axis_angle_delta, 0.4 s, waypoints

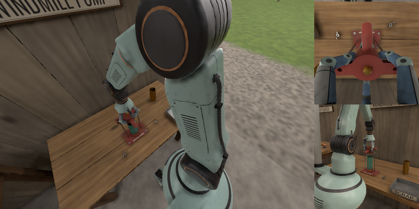R 392 85 256, 1 1 -100, 50 87 1, 62, tips 0 -37 146, 35 20 146, -35 20 146. Base. Camera 29 162 796, 47 -39 -79, -64 -77 0

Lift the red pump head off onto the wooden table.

position: 0.6 -0.6 7.6; rotation: -0.03 0.99 0.14 0.2; gripper: 4.8; thumb: 0.0 2.6 -0.9; index: -3.4 -1.8 -1.5; middle: 3.5 -2.0 -1.7
base: 0.0 0.0 0.0
